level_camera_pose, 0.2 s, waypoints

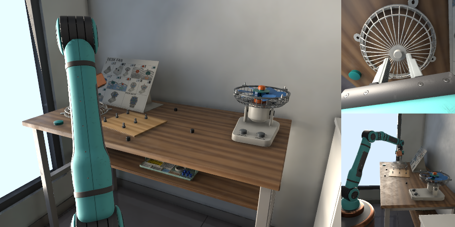R -464 358 1348, 0 100 0, 67 0 74, 39. Base. Camera 441, 0 32 95, 100 0 0
R384589587500600500567500574039 B500500500

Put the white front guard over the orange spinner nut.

R384596587
